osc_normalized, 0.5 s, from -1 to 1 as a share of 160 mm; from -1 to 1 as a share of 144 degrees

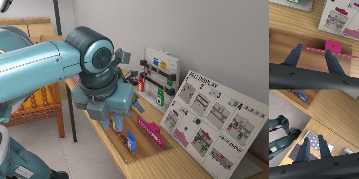R 306 -354 308, 25 34 -91, 79 -61 -1, 22. L 533 38 117, 56 5 -82, 8 -100 -1, 58. Base. Camera 196 -765 574, 34 85 -39, 93 -37 0

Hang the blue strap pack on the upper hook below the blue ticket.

[0.000, 0.000, 0.000, 0.000, 0.000, 0.000, 0.60, -0.470, -0.578, 0.012, -0.002, 0.022, -0.002, -0.06, 0.000, 0.000, 0.000]
